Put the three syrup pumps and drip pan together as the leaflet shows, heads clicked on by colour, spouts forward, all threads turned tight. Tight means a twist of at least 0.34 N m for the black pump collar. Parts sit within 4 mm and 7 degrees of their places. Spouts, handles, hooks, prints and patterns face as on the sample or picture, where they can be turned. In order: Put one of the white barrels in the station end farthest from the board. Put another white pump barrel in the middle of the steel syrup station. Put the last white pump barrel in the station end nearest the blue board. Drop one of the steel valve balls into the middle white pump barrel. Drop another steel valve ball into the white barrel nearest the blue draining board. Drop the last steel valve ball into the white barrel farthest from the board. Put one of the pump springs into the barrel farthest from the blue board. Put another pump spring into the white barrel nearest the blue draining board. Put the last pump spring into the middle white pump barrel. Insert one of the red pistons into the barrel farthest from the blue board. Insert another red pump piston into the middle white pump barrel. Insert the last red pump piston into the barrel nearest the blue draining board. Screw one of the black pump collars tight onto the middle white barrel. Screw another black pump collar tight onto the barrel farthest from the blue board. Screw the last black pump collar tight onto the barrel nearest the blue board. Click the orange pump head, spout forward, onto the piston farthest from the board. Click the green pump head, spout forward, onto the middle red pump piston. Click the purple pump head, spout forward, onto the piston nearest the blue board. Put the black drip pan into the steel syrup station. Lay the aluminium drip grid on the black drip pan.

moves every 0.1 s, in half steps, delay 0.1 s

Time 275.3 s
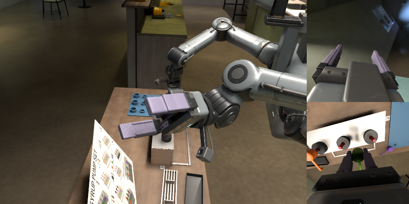C532 R531689541500600500508500600035e589590575 L495563338419478446453580538094e608554330

R499500497
hold
hold
hold
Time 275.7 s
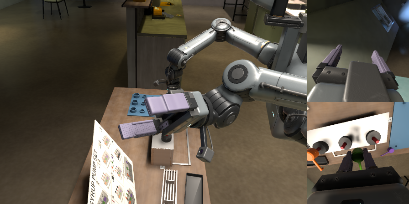C532 R530689540500600500506500600035e588590575 L495563339419478446453580538094e608554330

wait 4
R501500503
hold
hold
hold
R497500493
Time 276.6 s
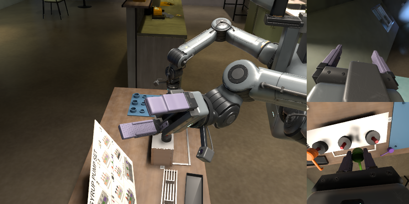C532 R530689540500600500506500600035e588590575 L495563339419478446453580538094e608554330

R492500486
R486500473
R481500465
R481502462
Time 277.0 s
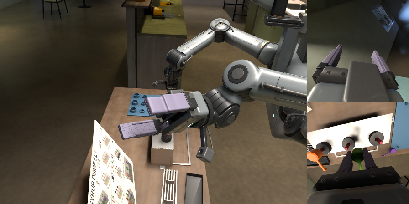C532 R528689536500600500506500600035e586591573 L495563339419478446453580538094e608554330

R481502465
R488502474
R492502483e491494488
R495504492
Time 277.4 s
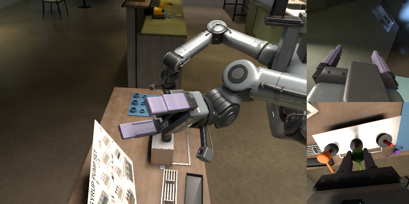C532 R525690529500600500506500600035e581591567 L495563339419478446453580538094e608554330

R498508499
R502516501
R502518501
R500516500
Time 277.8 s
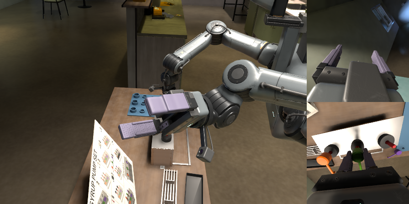C532 R525692529500600500506500600035e581592566 L495563339419478446453580538094e608554330

R500514500
hold
R502510501
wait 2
R502516501
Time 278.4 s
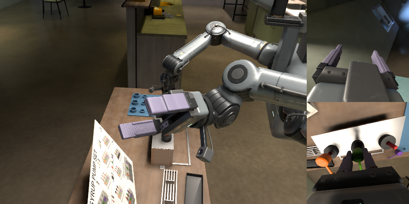C532 R524693529500600500506500600035e580593566 L495563339419478446453580538094e608554330

R502520501
R502528501
R503534502
R503532502
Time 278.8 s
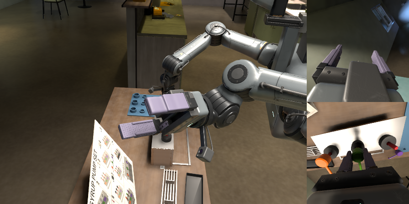C532 R524694529501600499506500600035e580594566 L495563339419478446453579538094e608554330

R503534502
R503530502
R503522502
R503514502
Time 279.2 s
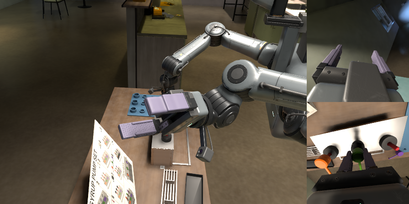C532 R524695529501600499506501600035e580594566 L495563339419478446453579538094e608554330

R503506502
hold
hold
hold
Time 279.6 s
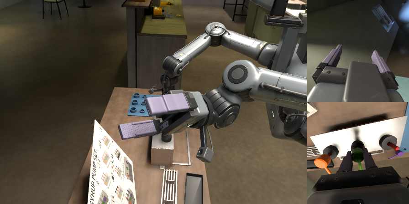C532 R524695529500600500506500600035e580594566 L495563339419478446453580538094e608554330

hold
R501506503502500501514
hold
hold
R502504501
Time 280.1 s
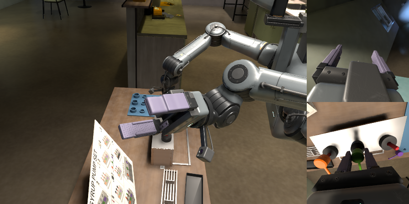C532 R524695529500600500506500600047e580594566 L495563339419478446453580538094e608554330

R501498498
R500488500
R499478502
R501462503
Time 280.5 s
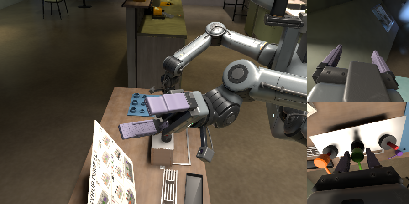C532 R525693529500600500506500600049e580593566 L495563339419478446453580538094e608554330

R504454505500500500505
R508462514500506500500
R514476523498514499500
R527488540500522500500
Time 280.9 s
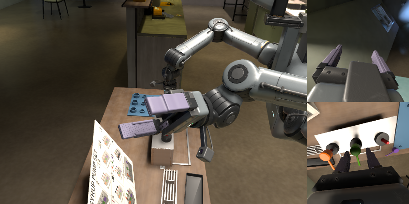C532 R526685531499600500509500600049e583589568 L495563339419478446453580538094e608554330

R538500556501528498500
R544512567501532498500e550504549
R546522570500534500500e552510549
R546534570500536500500e552518546
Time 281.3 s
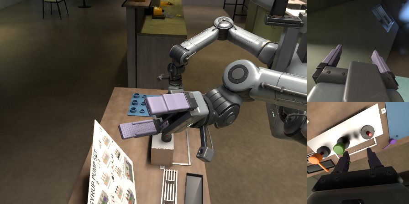C532 R535687546500600500534500594054e595590580 L495563339419478446453580538094e608554330

R546546570500536500500
R546554570500534500500
R548560571500534500500
R544562569500534500500
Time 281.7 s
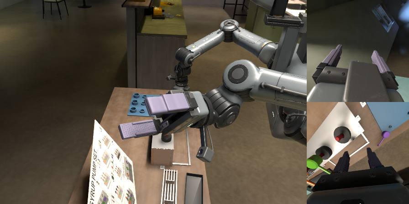C532 R544696560500600500555500583054e603595587 L495563339419478446453580538094e608554330

R542562566500536500500
R544566567500536500500
R545568568500536500500
R544570567500534500500e542542516 Le500500500
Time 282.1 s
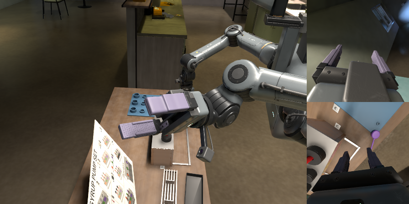C532 R554711575500600500576500565054e613603593 L495563339419478446453580538094e608554330

R540566565502532501500
R535556554502528501500
R528544543500522500500
R517528529500514500500
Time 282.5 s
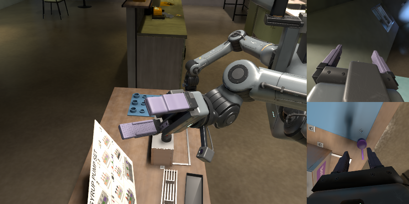C532 R562724588500600500589500546054e621611596 L495563339419478446453580538094e608554330

R511516516500508500500
hold
hold
hold
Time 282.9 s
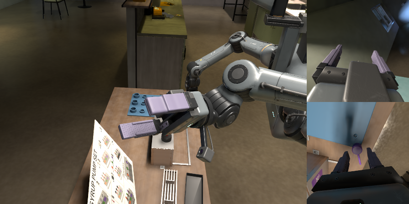C532 R565727591500600500591500541054e623613596 L495563339419478446453580538094e608554330

hold
R499500502
hold
R500500500
hold
R500502500
R497510501
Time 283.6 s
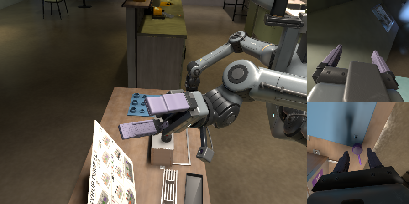C532 R565727591500600500591500541054e623613596 L495563339419478446453580538094e608554330

R497522501
R498534499
R500540500
R500536500
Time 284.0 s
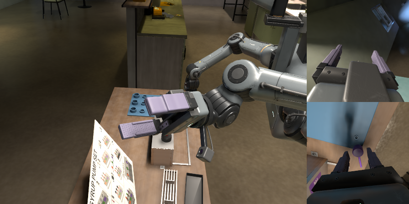C532 R564732591500600500591500541054e621615596 L495563339419478446453580538094e608554330

R500526500
R500514500
hold
hold
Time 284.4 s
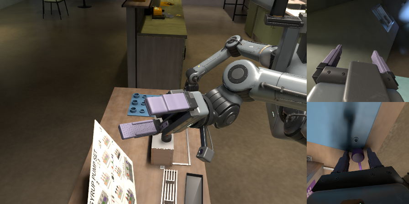C532 R564738591500600500591500541054e618618594 L495563339419478446453580538094e608554330

R500500500502500501470
hold
R500500500500500500500
hold
hold
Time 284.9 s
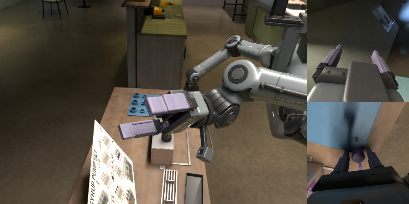C532 R564738591500600500591500541054e619618595 L495563339419478446453580538094e608554330

hold
hold
hold
hold
hold
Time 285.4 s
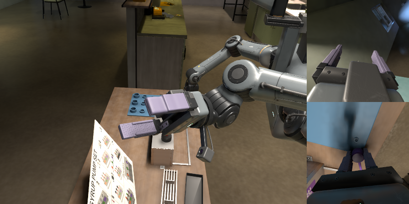C532 R564738591500600500591500541035e619618595 L495563339419478446453580538094e608554330

hold
hold
R500490500
R500478500
R495464497
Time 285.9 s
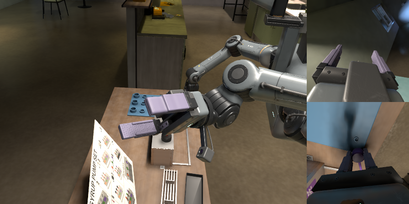C532 R564736591500600500591500541035e620617595 L495563339419478446453580538094e608554330

R493454493
R489458491500492500500
R487468490500484500500e493482500
R481466481498476499500e483478497
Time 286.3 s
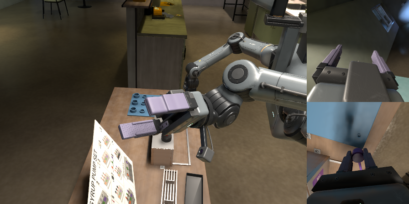C532 R562727589500600500589500546035e621613596 L495563339419478446453580538094e608554330

R472454473500470500500
R466446467500468500500
R464444466500466500500
R463442465500464500500
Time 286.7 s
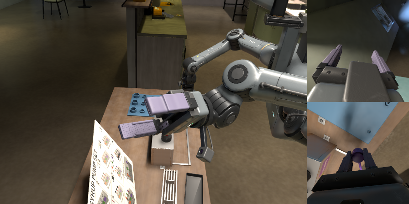C532 R555716582500600500575500567035e617607595 L495563339419478446453580538094e608554330

R462442467500464500500
R463442465498466499500
R464444466499466497500
R467448470501464498500
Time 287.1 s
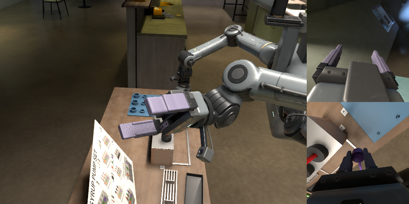C532 R548704576500600500557500582035e612603593 L495563339419478446453580538094e608554330

R468452471500466500500e474468484
R472458473500466500500
R474462477500466500500
R475464475500472500500
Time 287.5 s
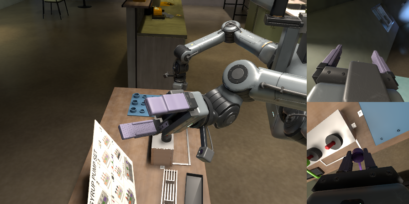C532 R540693569500600500530500595035e605595588 L495563339419478446453580538094e608554330

R473464474500480500500
R472470473500484500500
R472478476500484500500
R478494479500482500500
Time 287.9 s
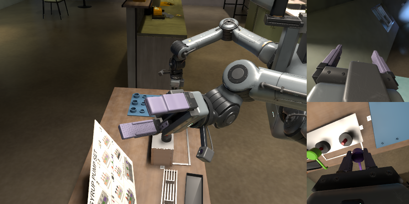C532 R535687564500600501517499598035e601593586 L495563339419478446453580538094e608554330

R483508482500484500500
R487516487500488500500
R491514492500492500500
hold
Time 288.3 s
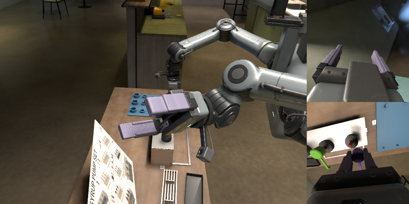C532 R531689561500600501506499600035e597593582 L495563339419478446453580538094e608554330

hold
hold
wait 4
R493500496
R487502490
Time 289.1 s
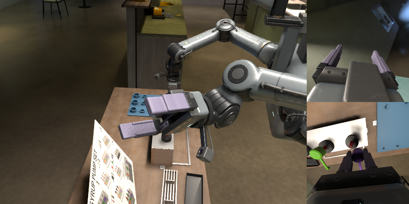C532 R531689560500600500506500600035e596593582 L495563339419478446453580538094e608554330

R482502484
R477502481
R480502483
R487502490
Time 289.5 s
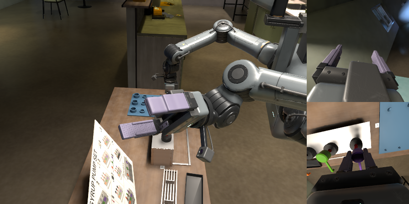C532 R526690556500600501506499600035e591594578 L495563339419478446453580538094e608554330

R495504497
R498510499
R500516500
R502518501
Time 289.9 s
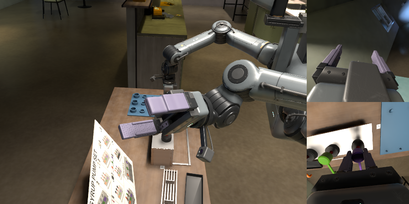C532 R526691556500600500506500600035e590594578 L495563339419478446453580538094e608554330

R502516501
R502514501
hold
hold
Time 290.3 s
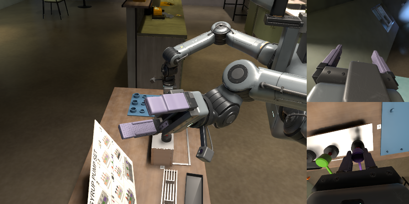C532 R526693556500600500506500600035e590596577 L495563339419478446453580538094e608554330

R503514499
R503520499
R503528499
R503534499
R503532499
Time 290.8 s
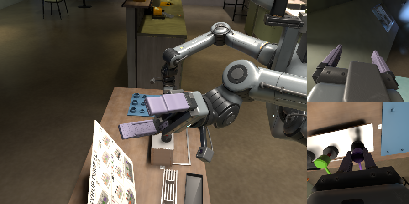C532 R525695556500600500506500600035e590596577 L495563339419478446453579538094e608554330

R503534499
R503530499
R503522499
R503514499e502498501
R503508499
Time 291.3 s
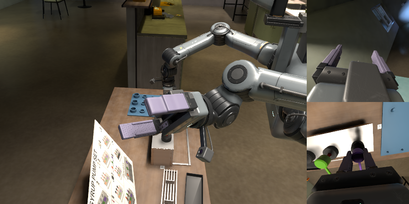C532 R525695556501600500506500600035e589597577 L495564339419478446453580538094e608554330

R503506499
hold
hold
hold
R502506501500500500514
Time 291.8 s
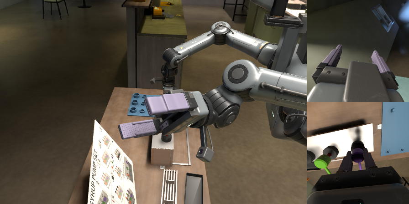C532 R526695556500600500506500600035e590596577 L495563339419478446453580538094e608554330

hold
hold
hold
hold
hold
